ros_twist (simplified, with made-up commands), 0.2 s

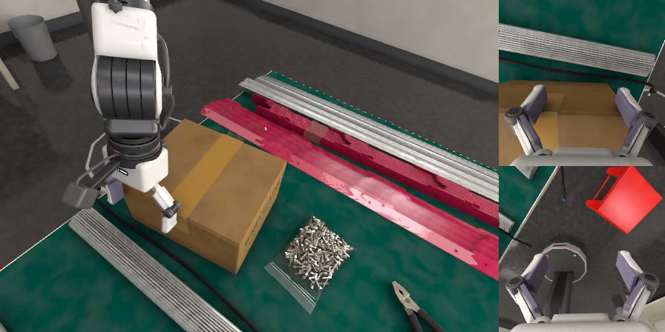R 680 -249 998, 0 0 -100, 0 -100 0, 96. L 721 151 857, 18 -13 -98, -59 -81 0, 96. Camera 969 255 1262, -62 17 -76, 17 98 9

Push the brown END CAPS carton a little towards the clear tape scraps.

right_twist: {linear: {x: 0.002, y: -0.002, z: -0.001}, angular: {x: 0.00, y: 0.00, z: 0.00}}
right_gripper: {position: 0.096}
left_twist: {linear: {x: -0.078, y: 0.024, z: 0.004}, angular: {x: 0.03, y: 0.04, z: -0.15}}
left_gripper: {position: 0.096}
